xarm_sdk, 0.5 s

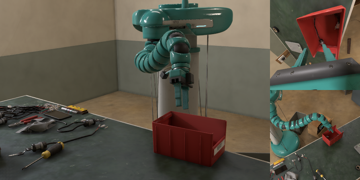R 869 -191 184, 48 -6 -87, -70 57 -43, 50. Camera 2008 -444 548, -96 7 -25, 8 100 -3
arm.set_servo_cartesian([869.3, -190.6, 184.1, -153.8, 13.5, -122.8])
arm.set_gripper_position(389)

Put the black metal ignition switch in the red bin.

arm.set_servo_cartesian([856.4, -200.6, 189.6, -153.4, 9.4, -122.6])
